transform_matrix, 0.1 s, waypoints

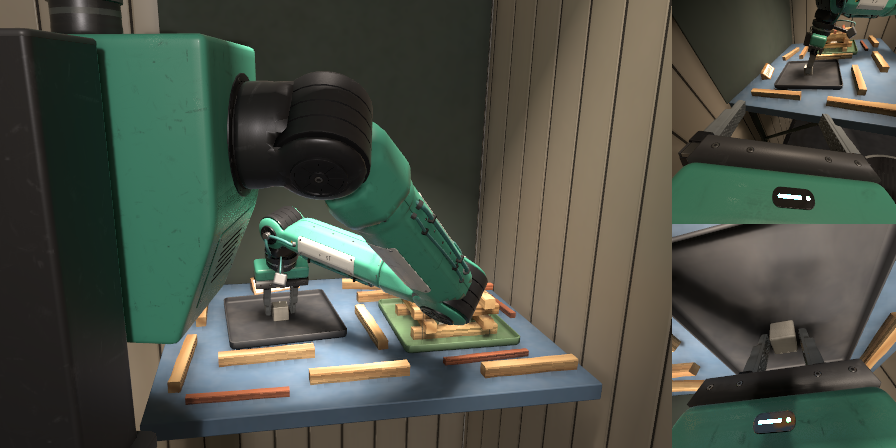R 567 -100 30, 28 10 -96, -32 95 0, 43. L 447 243 112, 57 -79 -24, -81 -49 -30, 110. Base. Camera -540 -313 510, 96 8 -25, 8 -100 0
right matrix: -0.906 -0.319 0.279 0.567 -0.304 0.948 0.095 -0.100 -0.294 0.001 -0.956 0.030; gripper: 0.043
left matrix: -0.122 -0.814 0.568 0.447 -0.367 -0.495 -0.788 0.243 0.922 -0.304 -0.238 0.112; gripper: 0.110
base: 0.000 0.000 0.000

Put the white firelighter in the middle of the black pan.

right matrix: -0.904 -0.327 0.275 0.567 -0.312 0.945 0.097 -0.100 -0.291 0.002 -0.957 0.030; gripper: 0.056
left matrix: -0.123 -0.814 0.568 0.447 -0.368 -0.494 -0.788 0.243 0.922 -0.306 -0.238 0.113
